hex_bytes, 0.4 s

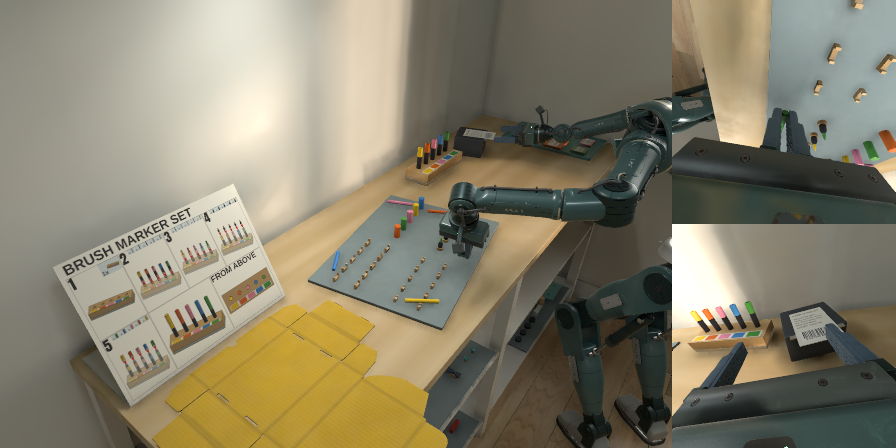R 610 686 1728, -88 18 44, 45 0 89, 110. L 329 736 1041, 20 93 31, -84 0 55, 9. Base. Camera 795, 0 53 85, 100 0 0

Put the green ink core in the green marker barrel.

8008008008008008000007E68027C2800800800FFF800800800
